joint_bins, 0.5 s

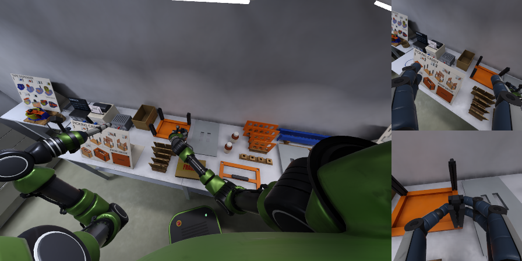R joints -28 7 85 -25 -31 138, 658 -56 155, 73 -44 -53, -50 -87 3, 19, tips 0 -18 144, 12 18 146, -12 18 146. L joints 36 15 140 71 -108 86, 525 334 488, 84 0 -54, 0 -100 0, 126, tips 0 75 145, 12 -74 147, -12 -74 147. Torso joints 776. Base. Camera 104 -16 922, 57 -14 -81, -24 -97 0

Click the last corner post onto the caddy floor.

129 128 126 129 131 124 8 128 128 128 128 128 128 128 128 128 128 128 128 128 128 128 255 128 128 128 128 128 128 128 128 128 128 128 128 128
